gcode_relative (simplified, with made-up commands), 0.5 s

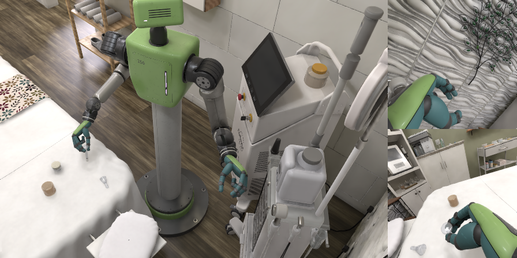R 348 -259 826, 50 64 -59, 79 -61 1, 4, tips 14 38 125, 24 55 126, 7 57 126, -10 40 62, -21 39 56. L 455 477 1109, 96 -4 -28, -9 -98 -19, 30, tips 15 -23 124, 24 -68 125, 6 -69 125, -10 -40 66, -21 -39 59. Camera 1103 603 2124, -63 -26 -74, -41 91 4

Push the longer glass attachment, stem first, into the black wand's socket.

T1 G91 G1 X31.3 Y43.9 Z94.0 A-0.9 B0.8 C11.8 S0.0
T1 M100 (thumb) 0.7 3.8 -1.9
T1 M100 (index) -0.5 -1.9 -1.0
T1 M100 (middle) -0.6 -1.2 -1.1
T1 M100 (ring) 0.2 0.7 -4.0
T1 M100 (little) -0.7 0.1 -2.2
T2 G91 G1 X15.4 Y-109.8 Z-44.9 A-2.8 B-0.2 C-11.1 S30.2
T2 M100 (thumb) 0.1 3.4 0.3
T2 M100 (index) 0.0 -3.3 0.5
T2 M100 (middle) -0.1 -1.9 0.5
T2 M100 (ring) 0.0 0.0 1.0
T2 M100 (little) 0.0 0.0 1.4
